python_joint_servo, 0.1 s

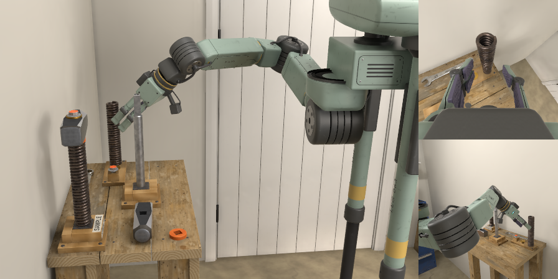R joints 88 102 -74 128 -111 76 -112, 718 -192 146, 65 -26 -71, -36 -93 0, 60. Torso joints 600. Base. Camera 538 1085 536, -3 -94 -33, -100 3 0
arm.servo_j([1.533, 1.785, -1.300, 2.240, -1.944, 1.318, -1.953])
arm.gripper.move(0.060)
torso.move(0.600)
base.move(0.000, 0.000, 0.000)

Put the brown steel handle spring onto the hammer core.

arm.servo_j([1.481, 1.750, -1.395, 2.176, -2.039, 1.266, -1.954])
